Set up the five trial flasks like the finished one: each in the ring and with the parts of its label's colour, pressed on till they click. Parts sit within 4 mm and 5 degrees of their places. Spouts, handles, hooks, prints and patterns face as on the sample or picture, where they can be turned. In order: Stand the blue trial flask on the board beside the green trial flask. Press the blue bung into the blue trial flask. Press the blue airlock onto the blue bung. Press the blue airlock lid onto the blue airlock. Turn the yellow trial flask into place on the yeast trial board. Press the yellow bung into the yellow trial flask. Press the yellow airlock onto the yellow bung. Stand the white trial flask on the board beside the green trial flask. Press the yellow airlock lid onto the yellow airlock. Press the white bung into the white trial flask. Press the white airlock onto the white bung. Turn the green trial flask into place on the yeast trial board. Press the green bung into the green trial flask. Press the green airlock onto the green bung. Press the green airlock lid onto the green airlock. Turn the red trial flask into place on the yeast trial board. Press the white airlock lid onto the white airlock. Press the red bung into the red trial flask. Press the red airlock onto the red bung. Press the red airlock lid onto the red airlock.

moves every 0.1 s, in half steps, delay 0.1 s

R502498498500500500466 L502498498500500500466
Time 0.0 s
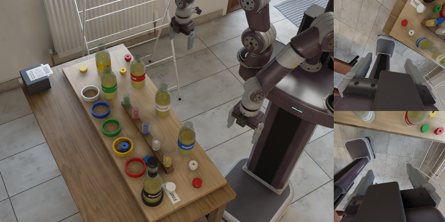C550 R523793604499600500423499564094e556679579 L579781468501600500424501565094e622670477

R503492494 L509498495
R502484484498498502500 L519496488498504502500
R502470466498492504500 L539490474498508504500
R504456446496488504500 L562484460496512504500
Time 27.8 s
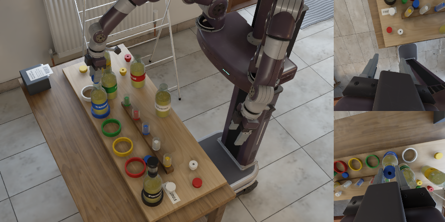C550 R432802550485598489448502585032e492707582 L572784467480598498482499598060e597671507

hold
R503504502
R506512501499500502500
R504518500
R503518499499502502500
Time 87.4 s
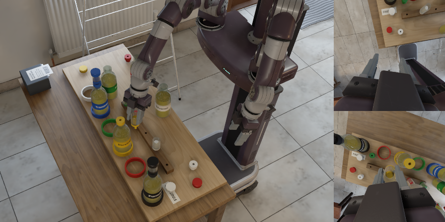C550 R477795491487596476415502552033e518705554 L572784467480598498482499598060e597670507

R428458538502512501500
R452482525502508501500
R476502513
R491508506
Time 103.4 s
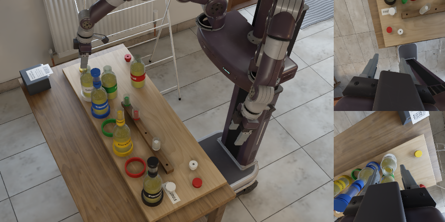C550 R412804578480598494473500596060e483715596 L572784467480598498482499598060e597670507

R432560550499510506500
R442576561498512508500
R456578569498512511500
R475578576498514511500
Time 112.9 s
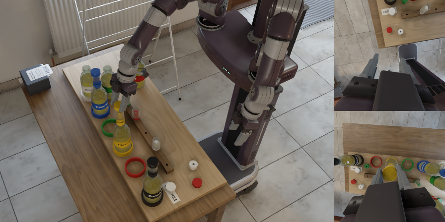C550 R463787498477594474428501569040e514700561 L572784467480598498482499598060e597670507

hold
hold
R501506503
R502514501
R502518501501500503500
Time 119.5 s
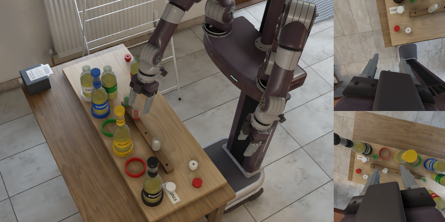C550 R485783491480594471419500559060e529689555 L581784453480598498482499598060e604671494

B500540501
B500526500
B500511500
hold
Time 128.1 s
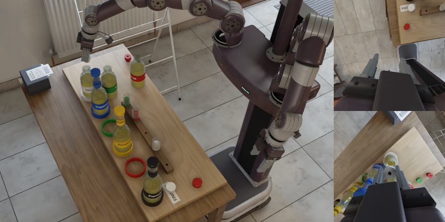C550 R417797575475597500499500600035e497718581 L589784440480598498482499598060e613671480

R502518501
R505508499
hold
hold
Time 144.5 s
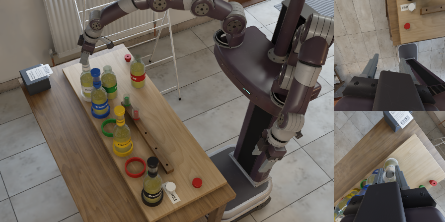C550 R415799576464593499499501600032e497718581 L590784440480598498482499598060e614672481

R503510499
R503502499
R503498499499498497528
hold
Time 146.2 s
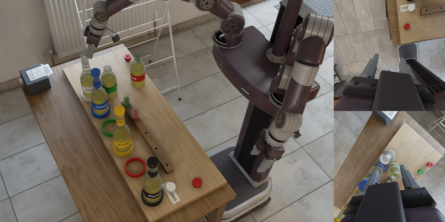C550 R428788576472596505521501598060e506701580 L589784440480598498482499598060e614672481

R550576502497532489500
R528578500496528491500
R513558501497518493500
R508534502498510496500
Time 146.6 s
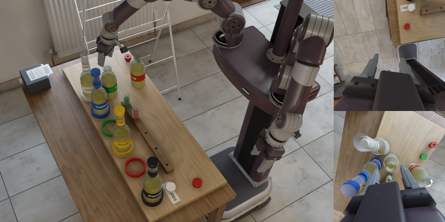C550 R439802577481598508544501590060e505704579 L589784440480598498482499598060e614672481

R504512500498506499500
R504504500
hold
R502500501
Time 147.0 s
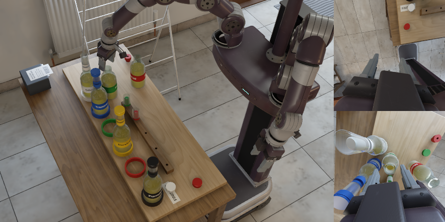C550 R440807577484598508549501587060e504707579 L589784440480598498482499598060e614672481

hold
hold
hold
R502506501
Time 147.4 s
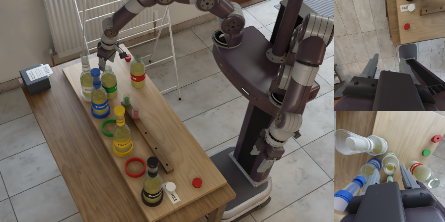C550 R440808577483598508549501587060e504707579 L589784440480598498482499598060e614672481

R502516501500498500500
R502532501
R502544501
R500536500
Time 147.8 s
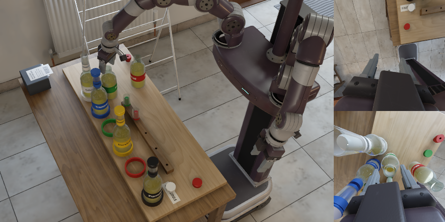C550 R440813577484598508548501588060e502710579 L589784440480598498482499598060e614672481

R502522501
R503510502
R503504502
hold
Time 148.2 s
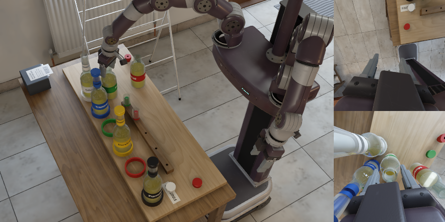C550 R440818577484598508548501588060e501714579 L589784440480598498482499598060e614672481

hold
R503498499500500500460
R503498499500500500460
R502498501500500500460
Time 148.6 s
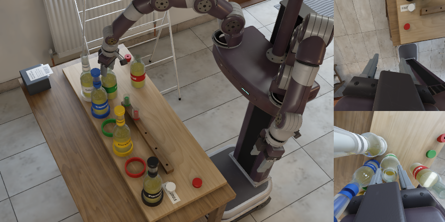C550 R440818577484598508548501588036e501715579 L589784440480598498482499598060e614672481

R502498501500500500490
R502498501500500500490
R500498500500500500490
hold
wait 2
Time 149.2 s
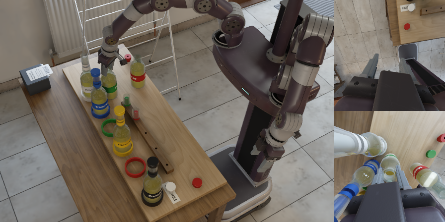C550 R440818577484598508548501588037e501715579 L589784440480598498482499598060e614672481

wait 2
R503486499500496500500
R503472499500490500500
R501446498499482502500
R504426498499474502500
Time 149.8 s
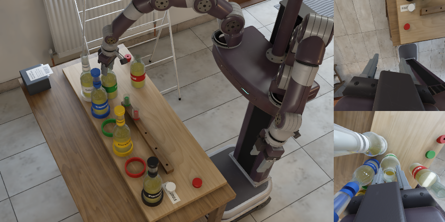C550 R440817577484598507546501589037e501713579 L589784440480598498482499598060e614672481

R508408495502468501500
R511408490502466501500
R514414485499464502500
R519422481499464502500
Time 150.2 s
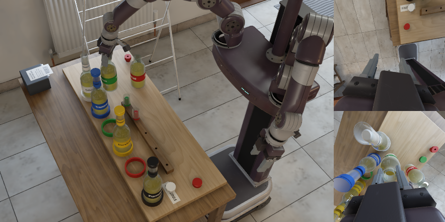C550 R441800576483598503524501597037e507702580 L589784440480598497482499598060e614672481

R527438472502464501500
R534456462502464501500
R540472457500462500500
R541486455500462500500
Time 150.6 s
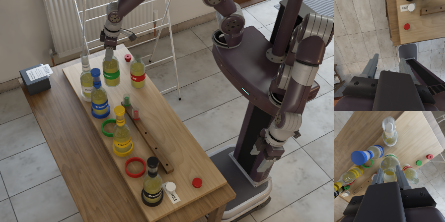C550 R446788570482598499497501600037e514692578 L589784440480598497482499598060e614672481

R538494453500464500500
R532494451500464500500
R527494448500464500500
R521494447500464500500
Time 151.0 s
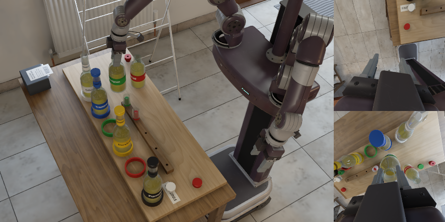C550 R454787560483598494469500595037e518688575 L589784440480598498482499598060e614672481

R514496446500464500500
R506496443500464500500
R498494442500464500500
R492494444499464502500
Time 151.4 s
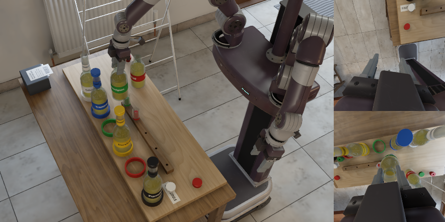C550 R457787547486598490444500583037e518689570 L589784440480598498482499598060e614672481

R485494444499464502500
R479496445499464502500
R475504445499464502500
R475516449499464502500
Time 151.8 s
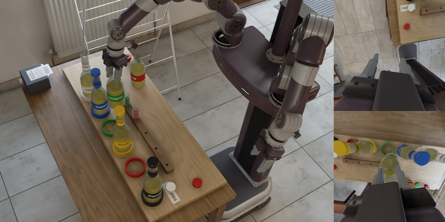C550 R453788535489598486424501564037e515694564 L589784440480598498482499598060e614672481

R478536459499464502500
R485554470499464502500
R494564482500466500500
R498562492500470500500
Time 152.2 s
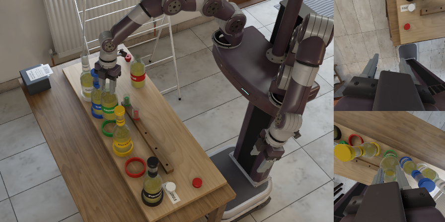C550 R448796525493598483409500541037e508706559 L589784440480598498482499598060e614672481

R500544500500480500500
R502522504500490500500
R502506504499496502500
R505500503499498502500
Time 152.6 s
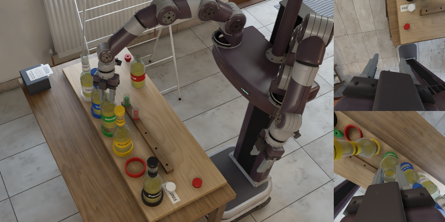C550 R447808523496598482403501525037e505715558 L589784440480598498482499598060e614672481

hold
hold
hold
R502504501
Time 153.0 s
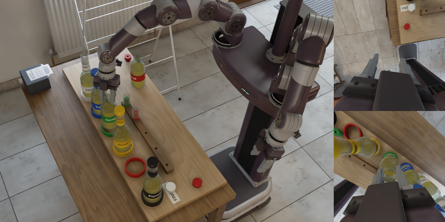C550 R448808524496598482403500524037e505715558 L589784440480598498482499598060e614672481

R503516502
R504526500503500499500
R503528502
R503524502500500500500
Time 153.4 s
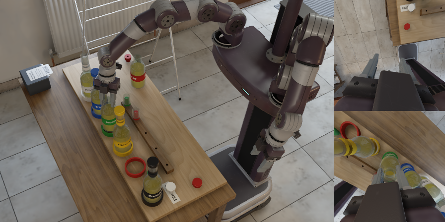C550 R448814523496599484403500524037e504718557 L589784440480598498482499598060e614672481

R503516502
R503504502
R503498502
R503496502
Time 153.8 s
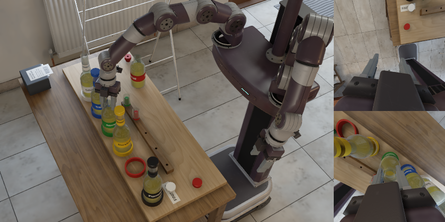C550 R448818524496598483403500525037e503721557 L589784440480598498482499598060e614672481

hold
hold
R503494502
R503498502500500500523
hold
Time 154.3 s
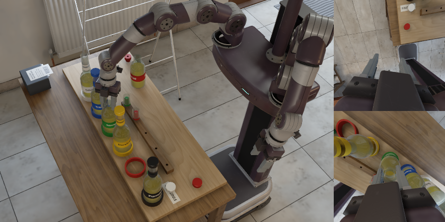C550 R448818524495598483403500525037e503721557 L589784440480598498482499598060e614672481

hold
R502498501
hold
hold
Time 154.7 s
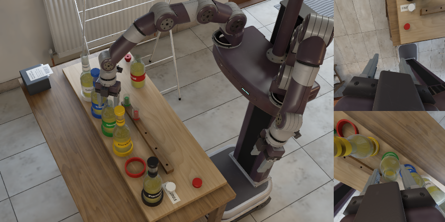C550 R448818524495598483403500525060e503721557 L589784440480598498482499598060e614672481

hold
hold
R503484502500498500500
R504468500498496499500
R514442499497496501500
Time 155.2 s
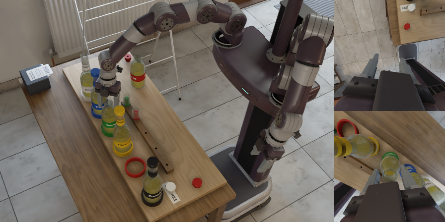C550 R448817524496598483403500524060e503721557 L589784440480598498482499598060e614672481

R529426499497494501500
R558438498497490501500
R585464495496486500500
R599500495496482500500
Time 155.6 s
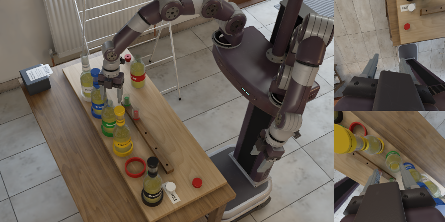C550 R454804523496598481402500519060e509708558 L589784440480598498482499598060e614672481

R601526491496480500500
R602540487496478500500
R598544478494476499500
R592548467495472497500
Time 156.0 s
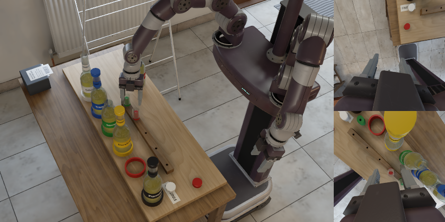C550 R476808521498597477400499505060e517700557 L589784440480598498482499598060e614672481

R585550456497470498500
R573552441496470500500
R559552430494470499500
R543552421494472499500
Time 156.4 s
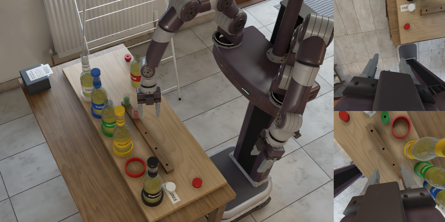C550 R494820511504597475401500483060e522705549 L589784440480598498482499598060e614672481

R530550413494472499500
R515546406494476499500
R505544403494478499500
R494542403492482498500
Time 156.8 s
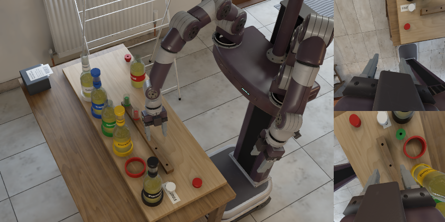C550 R501831493511596473407500464060e523719537 L589784440480598498482499598060e614672481

R486540403492484498500
R483538408494486499500
R484536418494490499500
R488528446496494500500
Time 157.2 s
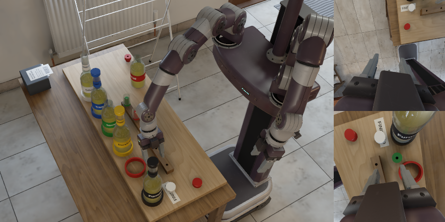C550 R499840472516595472412501452060e522739528 L589784440480598498482499598060e614672481

R493518473497496501500
R496508488497498501500
R498502496
hold
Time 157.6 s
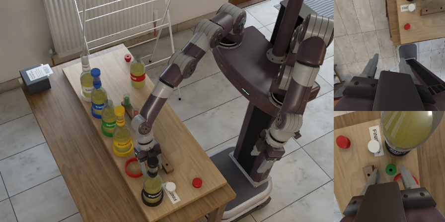C550 R498845463518594471415501448060e523752525 L589784440480598498482499598060e614672481

hold
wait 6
R500498504
hold
hold
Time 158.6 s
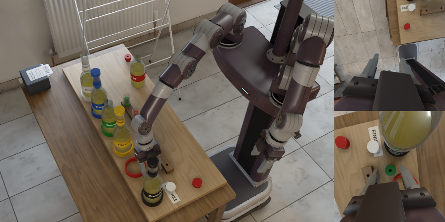C550 R497845463518594471414500448060e523752525 L589784440480598498482499598060e614672481

hold
R502512501
R502524501497498501500
R502528501
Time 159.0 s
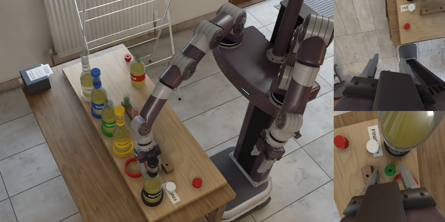C550 R498847463518594471414500448060e523754526 L589784440480598498482499598060e614672481

R501524503
R501516503
R499506502
hold
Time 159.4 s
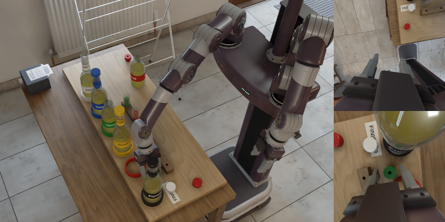C550 R498852463518594470415500448060e523760526 L589784440480598498482499598060e614672481

R501498503
R502498504500500500460
R501498503500500500460
R501498503500500500460
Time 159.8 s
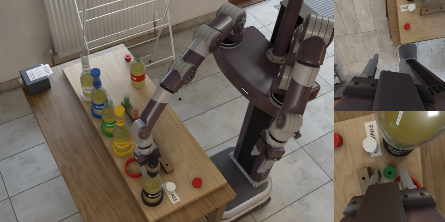C550 R497852463518594470415500448037e523761526 L589784440480598498482499598060e614672481

R501498503500500500490
R501498503500500500490
R501498503500500500490
hold
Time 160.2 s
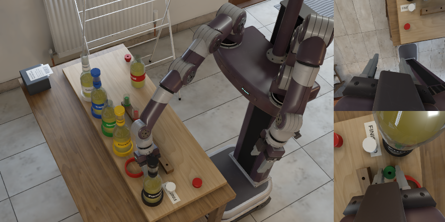C550 R497852463518594470415500448034e523761526 L589784440480598498482499598060e614672481

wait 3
R502486504500504500500
R501470503500508500500
R498442503499512502500
R499420509500518500500
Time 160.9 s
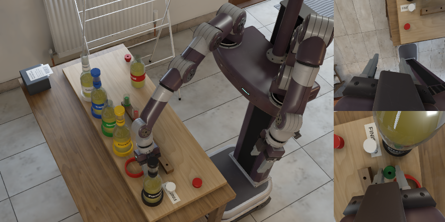C550 R497849463517594470413500450034e523757526 L589784440480598498482499598060e614672481

R500406516501526498500
R496400526501530498500
R492404540501532498500
R489416552501534498500
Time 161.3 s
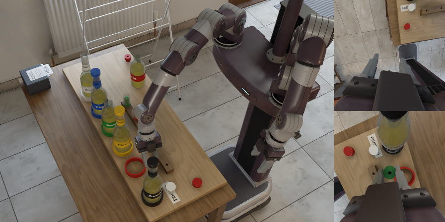C550 R496831466511594466406499467034e523732527 L589784440480598498482499598060e614672481

R486436566500536500500
R485458575501534498500
R481472577501534498500
R477478577501536498500
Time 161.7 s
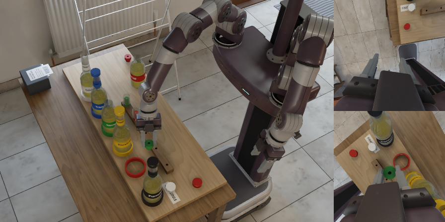C550 R493817478503593464400500492034e525714536 L589784440480598498482499598060e614672481

R473480572503536499500
R468478567502536501500
R465478565500536500500
R460480562500534500500
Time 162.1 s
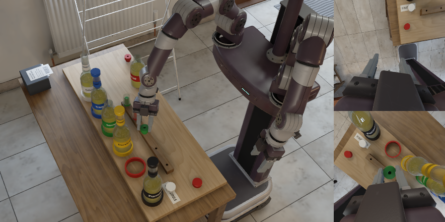C550 R487812494493593465402500519034e524705544 L589784440480598498482499598060e614672481

R455482559500534500500
R452480555500536500500
R450480552503536499500
R446480547503536499500
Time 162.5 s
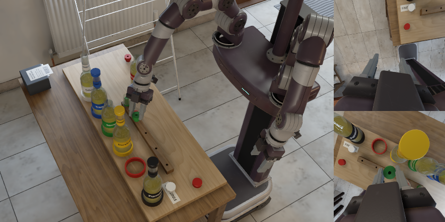C550 R477808506485593467410501544034e522701551 L589784440480598498482499598060e614672481

R441480544500536500500
R436480540499534502500
R432480538502536501500
R432480538502536501500
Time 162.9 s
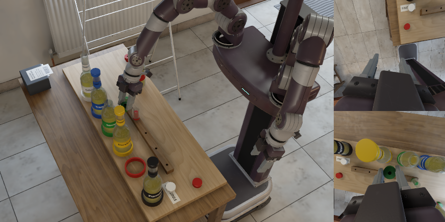C550 R465804515477593473425501566034e518699555 L589784440480598498482499598060e614672481

R433484537500534500500
R441488532499528502500
R460496520501518503500
R479502511502510501500
